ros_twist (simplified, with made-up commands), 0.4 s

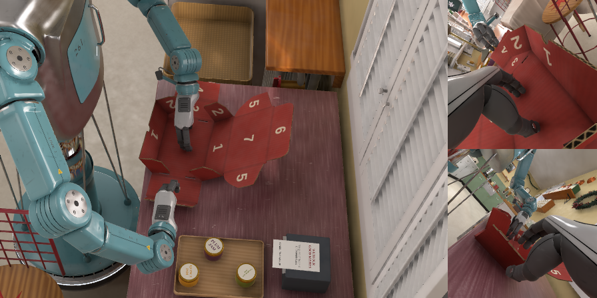R 374 -233 830, 14 61 -78, -6 79 61, 48, tips 15 15 125, 21 79 126, 4 78 126. L 381 16 788, 17 -1 -98, -3 100 -2, 62, tips 13 -8 124, 20 -84 125, 4 -87 126. Base. Camera 513 -1057 2224, -1 59 -81, 99 11 6

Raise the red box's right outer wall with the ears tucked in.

right_twist: {linear: {x: 0.003, y: 0.100, z: -0.050}, angular: {x: 0.20, y: -0.04, z: 0.04}}
right_gripper: {position: 0.056}
right_thumb: {thumb_x: 0.000, thumb_y: -0.009, thumb_z: -0.001}
right_index: {index_x: 0.000, index_y: 0.008, index_z: 0.000}
right_middle: {middle_x: 0.000, middle_y: 0.012, middle_z: 0.000}
left_twist: {linear: {x: 0.000, y: 0.000, z: 0.000}, angular: {x: 0.00, y: 0.00, z: 0.00}}
left_gripper: {position: 0.063}
left_thumb: {thumb_x: 0.000, thumb_y: 0.000, thumb_z: 0.000}
left_index: {index_x: 0.000, index_y: 0.000, index_z: 0.000}
left_middle: {middle_x: 0.000, middle_y: 0.000, middle_z: 0.000}
cmd_vel: {linear: {x: 0.000, y: 0.000}, angular: {z: 0.000}}
